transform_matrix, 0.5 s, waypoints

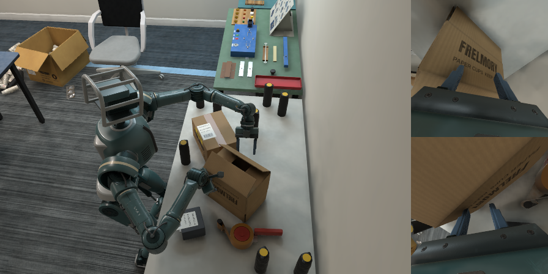R 427 -131 191, 27 41 -87, 42 -86 -27, 45. L 592 52 219, -2 -58 -81, 99 -11 5, 69. Base. Camera 489 -1031 1496, -6 68 -73, 100 5 -4
right matrix: 0.865 0.423 0.270 0.427 0.295 -0.864 0.408 -0.131 0.406 -0.273 -0.872 0.191; gripper: 0.045
left matrix: 0.123 0.992 -0.022 0.592 0.805 -0.113 -0.582 0.052 -0.580 0.054 -0.813 0.219; gripper: 0.069
base: 0.000 0.000 0.000

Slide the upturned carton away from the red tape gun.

right matrix: 0.885 0.348 0.309 0.405 0.214 -0.894 0.394 -0.086 0.413 -0.282 -0.866 0.191
left matrix: 0.185 0.980 -0.074 0.583 0.790 -0.193 -0.581 0.078 -0.584 0.049 -0.810 0.216; gripper: 0.070
